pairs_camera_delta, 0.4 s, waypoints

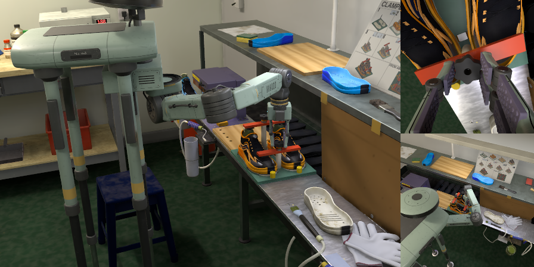R 295 29 1804, 5 92 39, 100 -1 -10, 34. Base. Camera 859, -5 -92 -38

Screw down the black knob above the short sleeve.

position x=+0 y=+0 z=+0 rotation rx=+2.4 ry=+48.2 rz=+20.2 grip=-9 | base forward=+0 left=+0 turn_left=+0.0
